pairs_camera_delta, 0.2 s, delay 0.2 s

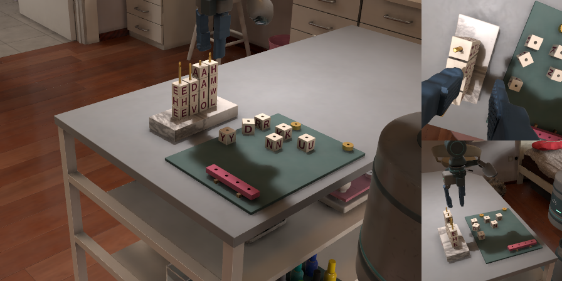R 16 -210 1403, -3 88 48, 70 36 -62, 36. Base. Camera 679, 2 -88 -47

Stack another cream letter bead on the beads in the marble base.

position x=+69 y=+61 z=-36 rotation rx=-0.2 ry=+0.1 rz=-0.1 | base forward=+0 left=+0 turn_left=+0.0
